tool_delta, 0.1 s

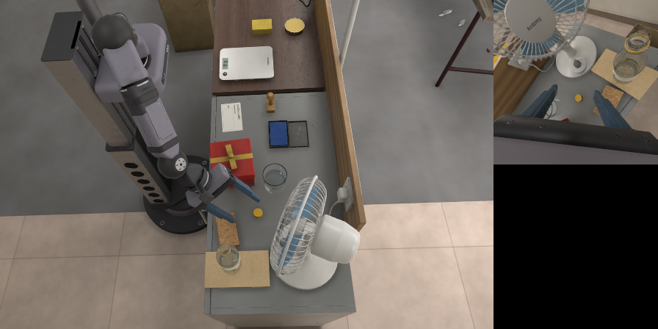R -69 991 354, 56 82 -13, -76 45 -47, 88. Camera 1162, -5 89 44, 100 6 0

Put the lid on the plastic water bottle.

R492499510504493465500
